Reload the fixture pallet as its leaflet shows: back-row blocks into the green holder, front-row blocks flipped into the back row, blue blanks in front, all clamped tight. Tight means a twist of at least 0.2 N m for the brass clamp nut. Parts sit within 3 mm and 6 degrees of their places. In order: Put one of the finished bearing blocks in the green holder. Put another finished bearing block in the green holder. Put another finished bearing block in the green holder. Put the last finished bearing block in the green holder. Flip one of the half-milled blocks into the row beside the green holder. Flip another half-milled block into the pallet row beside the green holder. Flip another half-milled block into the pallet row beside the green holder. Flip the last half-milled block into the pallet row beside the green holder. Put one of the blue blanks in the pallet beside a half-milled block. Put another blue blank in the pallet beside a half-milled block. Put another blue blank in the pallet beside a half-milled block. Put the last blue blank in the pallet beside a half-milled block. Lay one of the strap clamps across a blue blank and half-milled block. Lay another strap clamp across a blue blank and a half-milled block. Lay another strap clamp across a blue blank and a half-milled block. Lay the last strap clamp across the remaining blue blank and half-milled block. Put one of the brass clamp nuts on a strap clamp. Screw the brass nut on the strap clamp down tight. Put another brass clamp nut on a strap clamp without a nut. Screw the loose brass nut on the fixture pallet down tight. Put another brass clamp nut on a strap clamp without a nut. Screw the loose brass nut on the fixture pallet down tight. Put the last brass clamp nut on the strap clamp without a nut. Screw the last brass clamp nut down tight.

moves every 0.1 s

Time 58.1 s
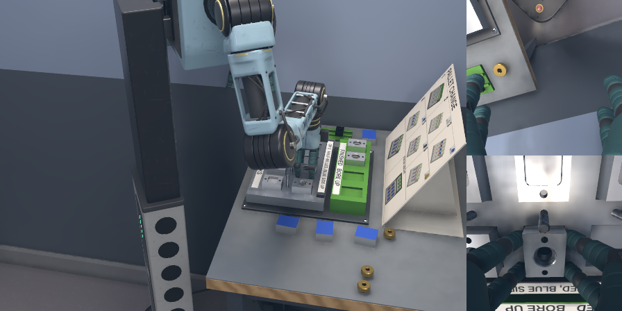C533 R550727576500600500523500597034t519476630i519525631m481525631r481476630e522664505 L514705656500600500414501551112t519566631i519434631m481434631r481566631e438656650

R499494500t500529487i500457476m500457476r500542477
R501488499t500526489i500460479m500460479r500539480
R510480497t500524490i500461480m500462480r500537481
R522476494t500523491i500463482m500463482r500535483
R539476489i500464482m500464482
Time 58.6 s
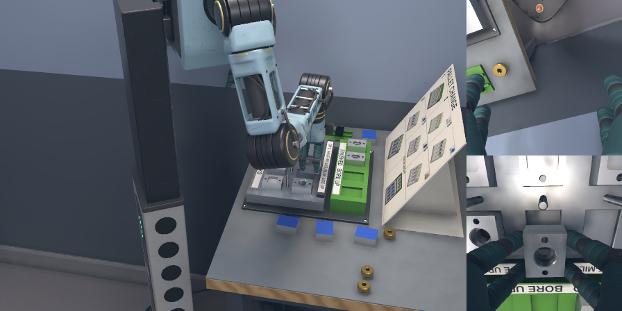C533 R554720575500600500523500597033t519476630i519525631m481525631r481476630e523664505 L514705656501600500414501551112t519566631i519434631m481434631r481566631e438656650

R553481484t500522492i500464483m500464483r500534484
R562489482
R562498482
R550508485
R535515490500500499500
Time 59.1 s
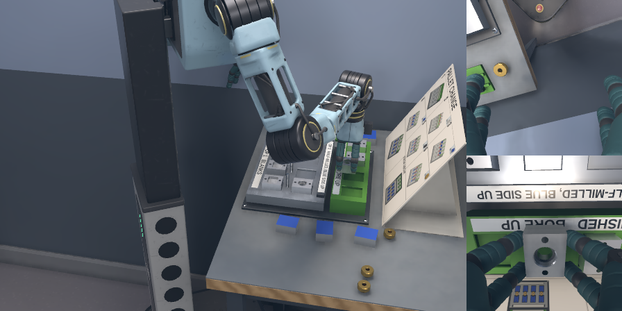C533 R577719570499600500523500597033t519476630i519525631m481525631r481476630e534661506 L514705656500600500414500551112t519566631i519434631m481434631r481566631e438656650

R518518494t500521492i500465484m500465484r500533485
R507517497
R501512498
hold
R499502500
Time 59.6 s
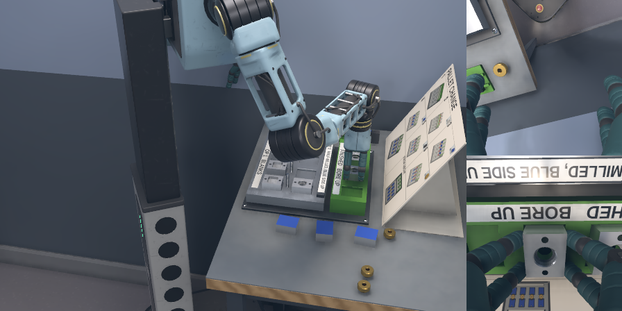C533 R580724569500600500522500597033t519476630i519525631m481525631r481476630e536661507 L514705656501600500414501551112t519566631i519434631m481434631r481566631e438656650

hold
R499500500
hold
Rt500511497i500481494m500481494r500518494
Rt500501500i500501500m500501500r500501500
R499498500t500498500i500502500m500502500r500498500
Rt500496500i500504500m500504500r500496500
R498494500t500494500i500505500m500505500r500494500
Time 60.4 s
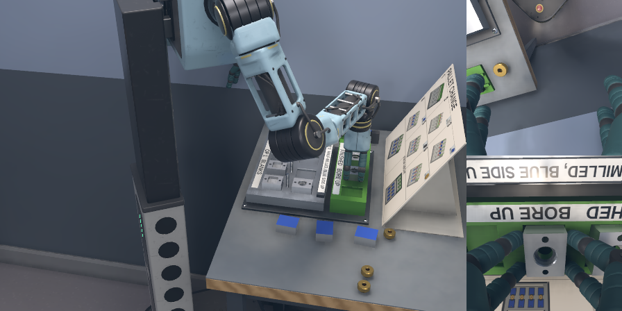C533 R580724569500600500522500597038t519474630i519528631m481528631r481474631e536661508 L514705656500600500414500551112t519566631i519434631m481434631r481566631e438656650

R495486499t500494500i500505500m500505500r500493500
R485481496t500496501i500503500m500503500r500495501
R470480492
R455484488r500499500
R441490485
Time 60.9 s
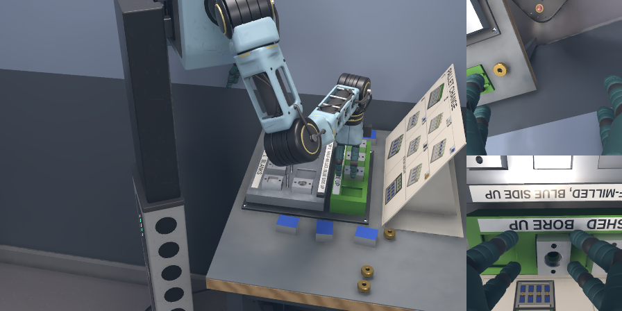C533 R573718567501600500522500597049t519467631i519533631m481533631r481467631e532660502 L514705656500600500414500551112t519566631i519434631m481434631r481566631e438656650

R434497484
R432504484
R441511486
R456518490e473496485
R472521493
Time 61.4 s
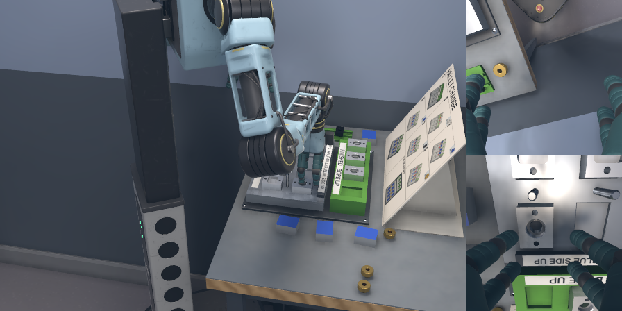C533 R549720560501600500523500597049t519467631i519533631m481533631r481467631e519658490 L514705656501600500414501551112t519566631i519434631m481434631r481566631e438656650

R486521497
R494516499
R498510499
hold
hold
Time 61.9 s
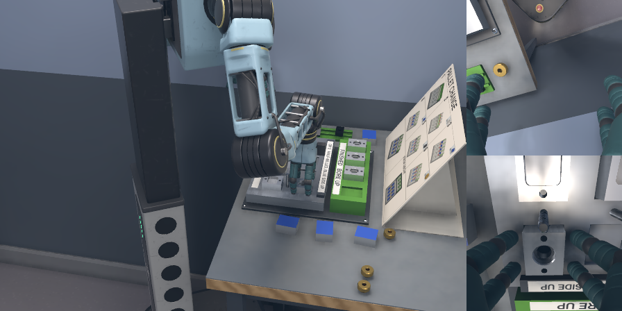C533 R546726559500600500523500597049t519467631i519533631m481533631r481467631e516658490 L514705656501600500414501551112t519566631i519434631m481434631r481566631e438656650

hold
R499500500
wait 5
R500501501t500505500i500495500m500495500r500505500
hold
R499501500t500505500i500495500m500495500r500505500
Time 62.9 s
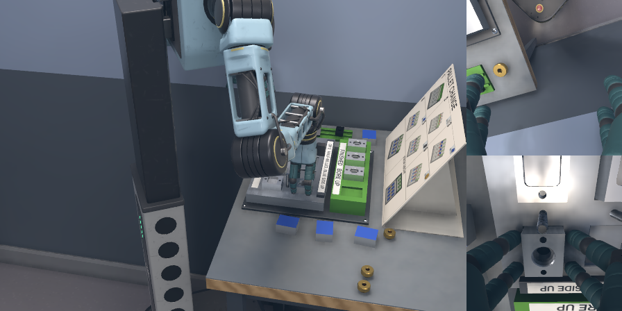C533 R546726559500600500523500597042t519471631i519529631m481529631r481470631e516658490 L514705656501600500414501551112t519566631i519434631m481434631r481566631e438656650

Rt500505500i500495500m500495500r500505500
Ri500495500m500496500r500505500
Rt500506498i500490498m500490498r500509498
Rt500519493i500471489m500471489r500528490
R500499500t500529487i500457477m500458477r500542478
R500494500t500527488i500459478m500459478r500540479
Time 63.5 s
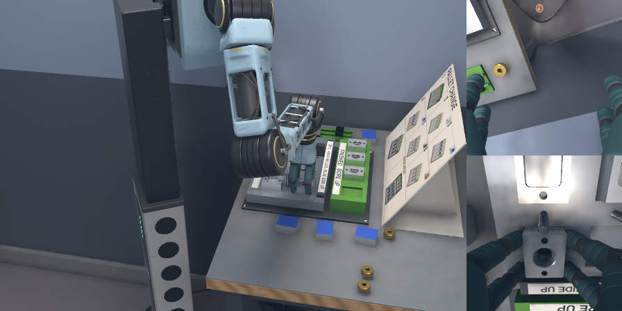C533 R545727559500600500522500597034t519476630i519525631m481525631r481475631e516658490 L514705656501600500414501551112t519566631i519434631m481434631r481566631e438656650

R502488500t500524490i500462480m500462480r500537481
R510480497t500523491i500464482m500464482r500534483
R522476494t500522492i500465484m500465484r500533485
R539477489t500521492i500466484m500466484r500532485
R553481485
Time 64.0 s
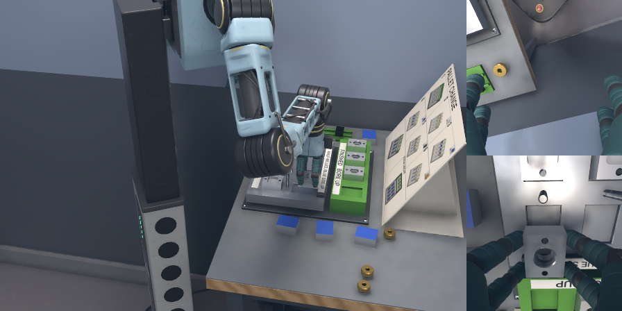C533 R552719558501600500522500597033t519476630i519525631m481525631r481476630e520657489 L514705656501600500414501551112t519566631i519434631m481434631r481566631e438656650

R562490482t500520493i500467485m500467485r500531486
R562498483i500466485
R550508486
R535515490
R518518494
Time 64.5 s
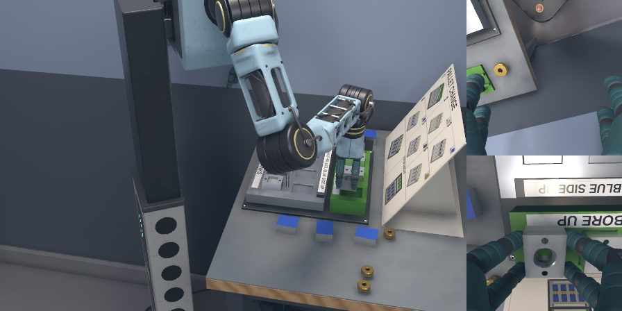C533 R573719553500600500522500597034t519476630i519525631m481525631r481475630e529656491 L514705656500600500414500551112t519566631i519434631m481434631r481566631e438656650

R508517497
R501512499
hold
hold
hold
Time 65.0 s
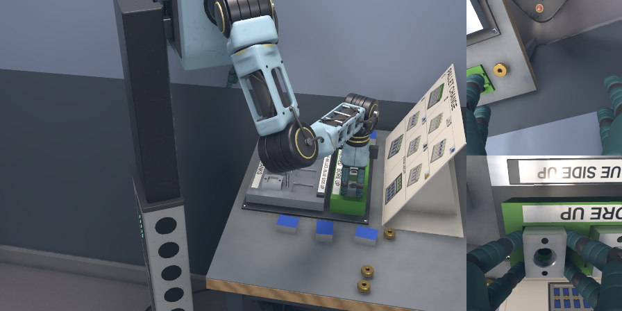C533 R576724552500600500522500597034t519476630i519525631m481525631r481475630e530657493 L514705656500600500414500551112t519566631i519434631m481434631r481566631e438656650

hold
Rt500515495i500474490m500474490r500524491 L502500494500499500500t500494500i500506500m500506500r500494500e504503494
R499499500t500505499i500491498m500491498r500509498 L506499487t500488500i500512500m500512500r500488500
Rt500499500i500501500m500501500r500499500 L511499478500498500500t500488500i500512500m500512500r500488500
R499497499t500497500i500503500m500503500r500497500 L515499471500497500500t500489500i500511500m500511500r500489500
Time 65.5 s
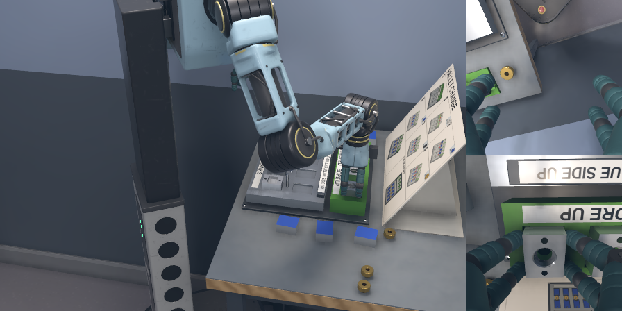C533 R576724552500600500522500597036t519474630i519527631m481526631r481474631e530657493 L516705653500600500414500551095t519555631i519444631m481444631r481556631e440658649

R500486498t500496500i500505500m500505500r500496500 L518499465500495500500t500489500i500511500m500511500r500489500
R501474494t500494500i500506500m500506500r500494500 L520500461500494500500t500489500i500511500m500511500r500489500
R505464478t500495501 L521501458500493500500t500489500i500511500m500511500r500489500
R509461460 L521502456500492499500t500497500i500505500m500505500r500495500
R514467440i500501500m500501500 L521504456500490499500t500485498i500523497m500523497r500477497
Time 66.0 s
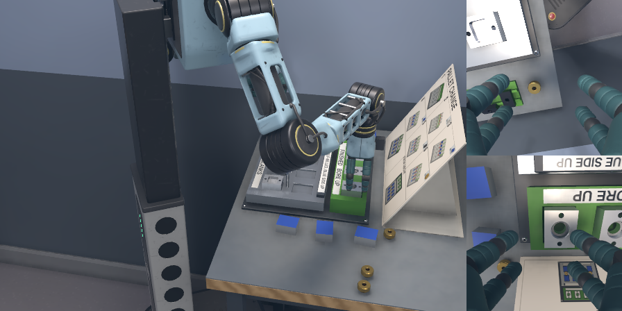C533 R579713544501600500523500597050t519467631i519533631m481533631r481468631e530652487 L526706636500600501409500542065t519540631i519459631m481459631r481541631e450664642

R517475429e493464458 L521506456500490499500t500498500i500503500m500503500r500497500
R519485423 L521510457500489499500t500484497i500524495m500524495r500476495
R519492423 L521514459499490499500t500505500i500493500m500493500r500507500
R517497433 L519519463499490499500
R513500448 L516523469499491500500t500509501
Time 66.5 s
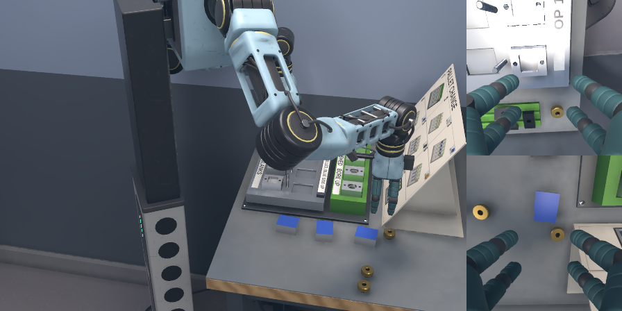C533 R587709517500600501523499597050t519467631i519533631m481533631r481467631e528638471 L535710621500600501404500529051t519535631i519468631m481468631r481532631e460667632

R508500468 L511526477499493500500
L507526486
R500499495 L502525493499498499500
L500522497
L499518500500499499500
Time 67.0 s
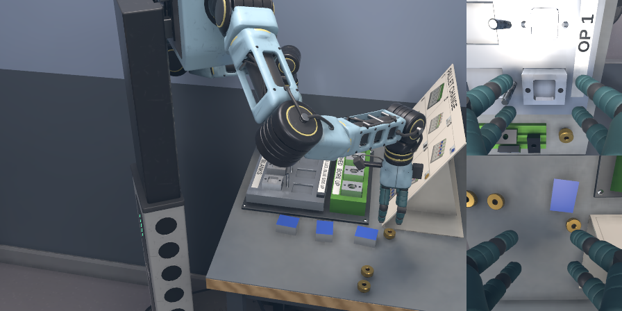C533 R590709509500600500522500597050t519467631i519533631m481533631r481467631e528634468 L539721614500600500403500523060t519538631i519462631m481462631r481538631e463667628

L499515501
L499513501
L499511501
hold
hold
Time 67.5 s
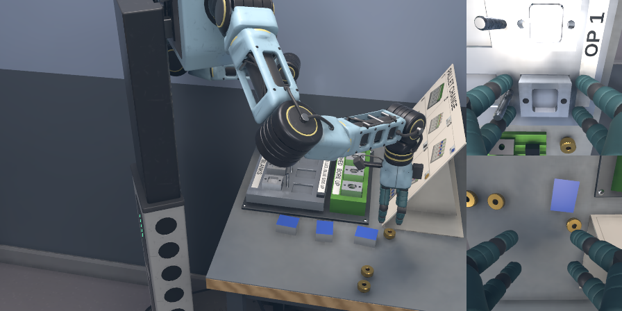C533 R590709509500600500523500597050t519467631i519533631m481533631r481467631e528634469 L539726614500600500402500522060t519538631i519462631m481462631r481538631e463667628

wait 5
L498500502
hold
hold
hold
hold
Lt500495500i500505500m500505500r500495500
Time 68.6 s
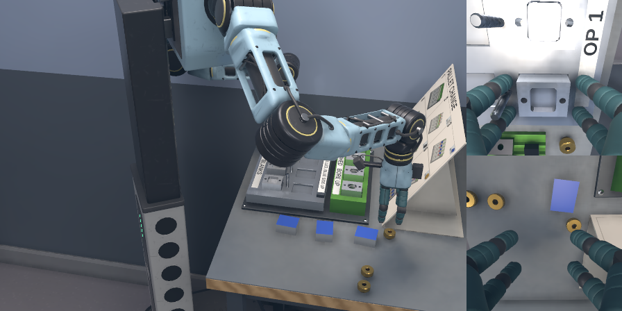C533 R590709509500600500523500597050t519467631i519533631m481533631r481467631e528634469 L538726615500600500402500522060t519538631i519462631m481462631r481538631e463667628

L499500500
Lt500495500i500505500m500505500r500495500
Lt500495500i500505500m500505500r500495500
L499500501t500496500i500505500m500505500r500495500
Lt500491498i500515497m500515497r500485497
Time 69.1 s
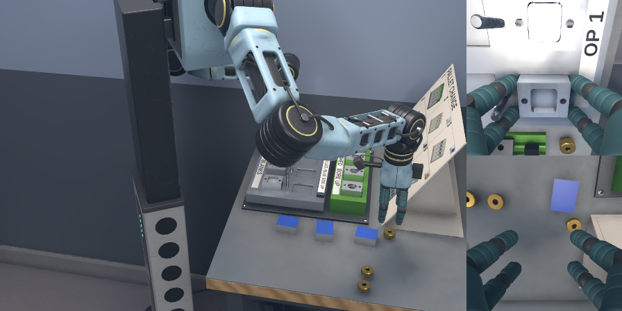C533 R590709509500600500523500597050t519467631i519533631m481533631r481467631e528634469 L538726615500600500402500522048t519531631i519467631m481467631r481532631e463667628

Lt500478494i500534489m500534489r500467489
R497498503 L499499501t500468487i500547476m500547476r500454476
R491494512501501501500 L499494501t500471489i500543480m500543480r500458480
R482489522504502503500 L499486500499501499500t500475491i500538484m500538484r500463484
R466484532511505509500 L499476500497502498500t500479494i500534487m500534487r500468488e495498497
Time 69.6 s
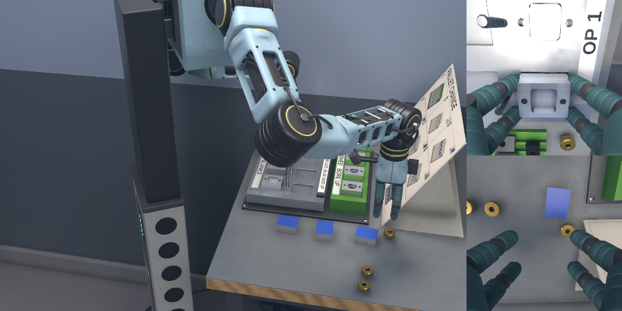C533 R586707513498600502524498597050t519467631i519533631m481533631r481467631e527634468 L539724615501600500403501523043t519529630i519470631m481470631r481529630e463667628

R453481538519510516500 L499468499494503495500t500481495i500531489m500531489r500471490
R446481541528515527500e481506500 L499462497487507489500t500483495i500529490m500528490r500473491
R447482543535519537500 L500460495480511482500t500483496i500527492m500527492r500474492
R458485548539521545500 L500463493473515474500t500484496r500475492
R472488555541521550500 L502467491468518468500r500474492
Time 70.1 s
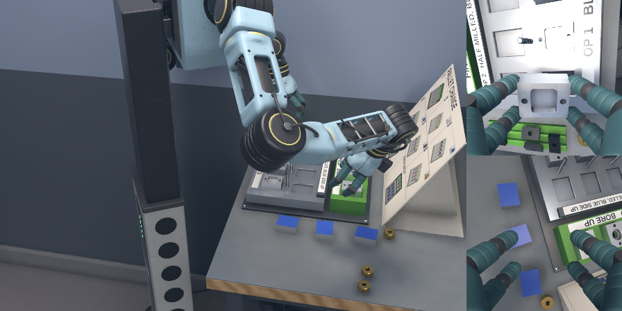C533 R565700530461581544552480583050t519467631i519533631m481533631r481467631e521637469 L539709612521595476410529532044t519530630i519470631m481470631r481530631e454665631

R488491566539518551500 L503473489466519462500
R499493574535514550500 L504478488466518458500e457478535
R504495580529509544500 L504482488467515456500e467479535
R504497582524505537500 L505486488468512455500e480485530
R498498582518503529500 L506490489469508454500e493495513
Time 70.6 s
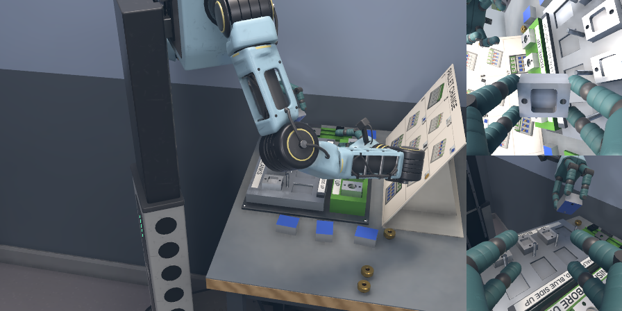C533 R563697561437519575575492566050t519467631i519533631m481533631r481467631e530656493 L542700604554549432454585525044t519530630i519470631m481470631r481530631e438657644

R491499580513502522500 L507492489471504455500e506505490
R482499573508501514500 L509492488476500461500
R476500564505501509500 L509491486482498469500
R475500550 L506493488489498480500
R476500537 L503496493
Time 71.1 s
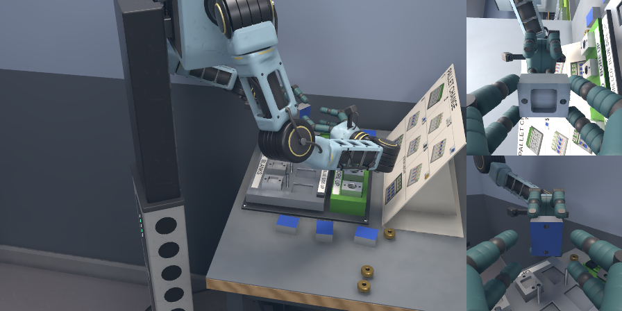C533 R554696588435500576576500565050t519467631i519533631m481533631r481467631e530664511 L546697599565502424498600501044t519530630i519470631m481470631r481530631e442660637

R481500526
R485500518
R490500511
hold
hold
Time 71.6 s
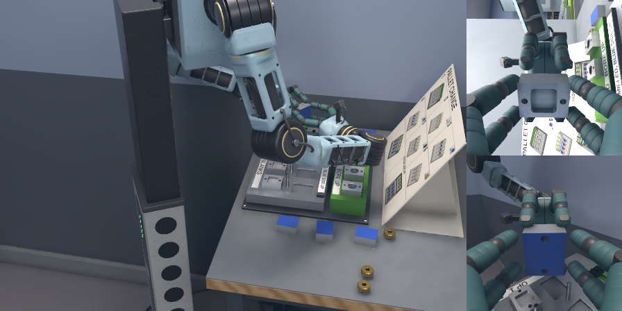C533 R549696594436500577577500564050t519467631i519533631m481533631r481467631e527665513 L546696599565500424500600500044t519530630i519470631m481470631r481530631e443661636

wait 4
L499500499
R499500499
hold
hold
hold
Rt500505500i500495500m500495500r500505500
hold
